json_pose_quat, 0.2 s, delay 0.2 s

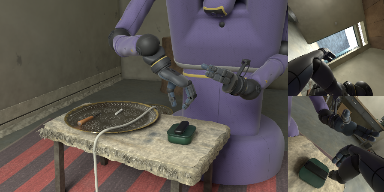R 530 -82 429, -1 1 -100, 10 100 1, 22, tips 17 22 106, 26 60 107, 7 60 107. L 518 -7 540, 26 -89 38, -95 -30 -6, 83, tips 17 19 100, 26 -100 102, 7 -100 102. Camera 1345 117 688, -90 -35 -27, -36 93 -1
{"right": {"position": [0.530, -0.082, 0.429], "rotation": [0.004, -0.050, -0.999, -0.005], "gripper": 0.022, "thumb": [0.017, 0.022, 0.106], "index": [0.026, 0.060, 0.107], "middle": [0.007, 0.060, 0.107]}, "left": {"position": [0.518, -0.007, 0.540], "rotation": [0.476, 0.437, -0.348, 0.679], "gripper": 0.083, "thumb": [0.017, 0.019, 0.100], "index": [0.026, -0.100, 0.102], "middle": [0.007, -0.100, 0.102]}}

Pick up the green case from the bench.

{"right": {"position": [0.529, -0.081, 0.413], "rotation": [0.002, -0.015, -1.000, -0.008], "gripper": 0.048, "thumb": [0.017, 0.008, 0.106], "index": [0.026, 0.072, 0.107], "middle": [0.007, 0.072, 0.107]}, "left": {"middle": [0.007, -0.099, 0.102]}}
